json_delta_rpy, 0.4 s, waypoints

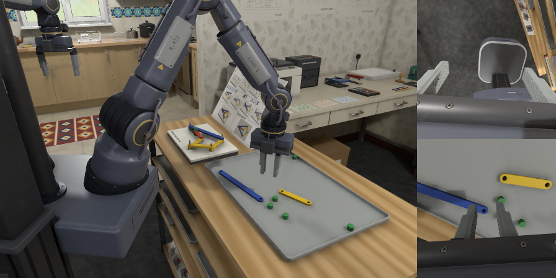R 194 -549 91, 0 0 -100, -35 -94 0, 28. L 402 191 327, 0 0 -100, 0 -100 0, 110. Base. Camera -544 -484 536, 89 14 -42, 14 -99 -2

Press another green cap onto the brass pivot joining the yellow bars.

{"right": {"position": {"x": -26.0, "y": -21.4, "z": -37.1}, "rotation": {"roll": 0.2, "pitch": 0.5, "yaw": -2.6}}, "left": {"position": {"x": 0.1, "y": -0.5, "z": 0.0}, "rotation": {"roll": 0.0, "pitch": -0.1, "yaw": 0.0}}}
